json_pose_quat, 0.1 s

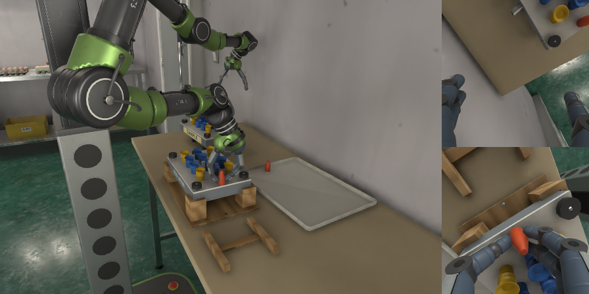R 230 -186 119, -13 7 -99, -86 48 15, 12, tips 0 -12 143, 12 18 146, -12 15 146. L 647 449 241, 0 1 -100, -77 64 1, 126, tips 0 75 145, 12 -74 147, -12 -74 147. Base. Camera -156 -851 535, 45 80 -38, 87 -49 1
{"right": {"position": [0.230, -0.186, 0.119], "rotation": [0.038, 0.504, -0.860, -0.063], "gripper": 0.012, "thumb": [0.000, -0.012, 0.143], "index": [0.012, 0.018, 0.146], "middle": [-0.012, 0.015, 0.146]}, "left": {"position": [0.647, 0.449, 0.241], "rotation": [0.000, 0.423, -0.906, -0.003], "gripper": 0.126, "thumb": [0.000, 0.075, 0.145], "index": [0.012, -0.074, 0.147], "middle": [-0.012, -0.074, 0.147]}, "base": [0.000, 0.000, 0.000]}

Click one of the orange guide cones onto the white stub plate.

{"right": {"position": [0.230, -0.186, 0.118], "rotation": [0.038, 0.505, -0.860, -0.063], "gripper": 0.017, "thumb": [0.000, -0.016, 0.144], "index": [0.012, 0.022, 0.146], "middle": [-0.012, 0.018, 0.147]}}
